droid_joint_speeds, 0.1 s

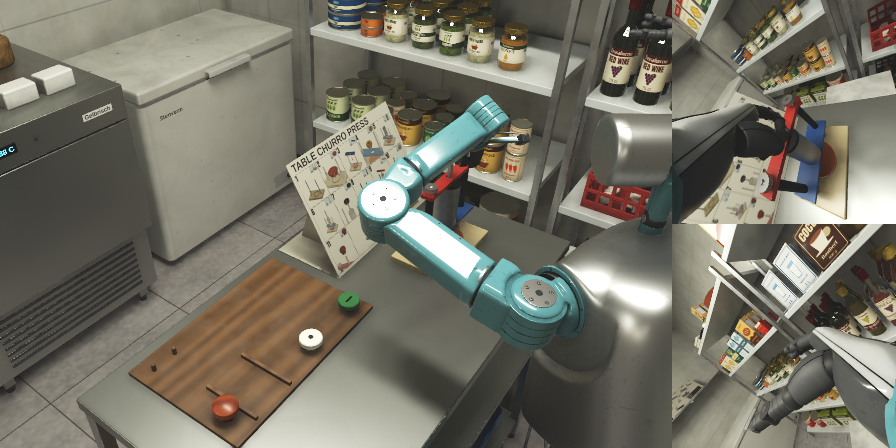R joints 93 43 -7 127 35 -106 120, 499 -316 547, 87 50 3, 50 -87 -2, 96, tips 15 -12 123, 21 106 124, 4 106 125. L joints 113 29 -72 105 73 -91 58, 533 69 253, 0 0 -100, -96 28 0, 0, tips 33 -78 95, 29 -110 121, 6 -41 64. Torso joints 210. Base. Camera -437 817 991, 74 -33 -59, -41 -91 0

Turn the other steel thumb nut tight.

[0.00, 0.00, 0.00, 0.00, 0.00, 0.00, 0.00, 0.00, 0.000, 0.000, 0.000, 0.000, 0.000, 0.000, 0.000, 0.000, 0.000, 0.02, -0.46, -0.17, -0.41, -0.28, -0.15, 0.50, 1.00, 0.000, 0.000, 0.000, 0.000, 0.000, 0.000, 0.000, 0.000, 0.000, 0.000, 0.000, 0.000, 0.00]
